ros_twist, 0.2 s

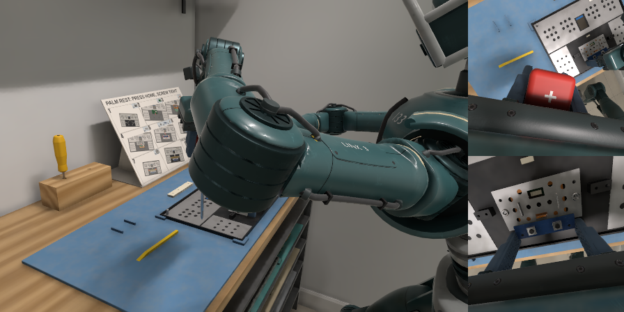R 434 11 25, 0 2 -100, 17 -99 -2, 83. L 454 237 242, 37 -22 -90, -51 -86 0, 42. Base. Camera 31 737 458, 53 -78 -33, -81 -58 5

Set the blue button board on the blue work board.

right_twist: {linear: {x: 0.000, y: 0.001, z: 0.060}, angular: {x: -0.07, y: -0.01, z: 0.00}}
right_gripper: {position: 0.073}
left_twist: {linear: {x: 0.000, y: 0.000, z: 0.000}, angular: {x: 0.00, y: 0.00, z: 0.00}}
left_gripper: {position: 0.032}
cmd_vel: {linear: {x: 0.000, y: 0.000}, angular: {z: 0.00}}
